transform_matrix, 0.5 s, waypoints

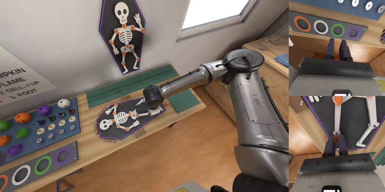R 397 -120 56, -1 0 -100, 100 8 -1, 13. L 358 481 179, 0 0 -100, 9 -100 0, 18. Camera 222 -21 583, 46 -16 -87, -32 -95 0
right matrix: -0.084 0.996 -0.006 0.397 0.996 0.084 -0.002 -0.120 -0.002 -0.006 -1.000 0.056; gripper: 0.013
left matrix: 0.996 0.094 0.000 0.358 0.094 -0.996 -0.001 0.481 0.000 0.001 -1.000 0.179; gripper: 0.018

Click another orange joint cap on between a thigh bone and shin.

right matrix: -0.096 0.995 0.021 0.397 0.995 0.097 -0.011 -0.120 -0.013 0.019 -1.000 0.043; gripper: 0.000
